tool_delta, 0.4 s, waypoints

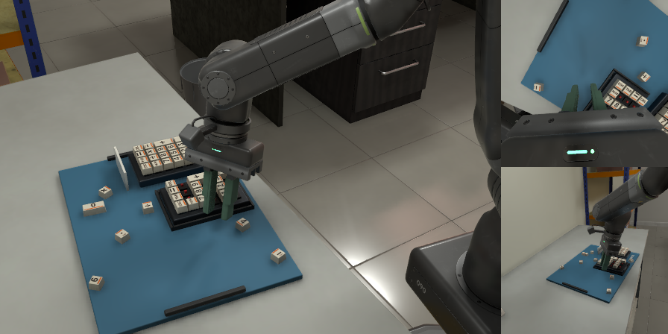R -55 621 717, -12 97 -22, -88 0 48, 23. Base. Camera 685, 0 60 80, 100 1 0

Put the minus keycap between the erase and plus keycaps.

R506428502523500413500 B500500500
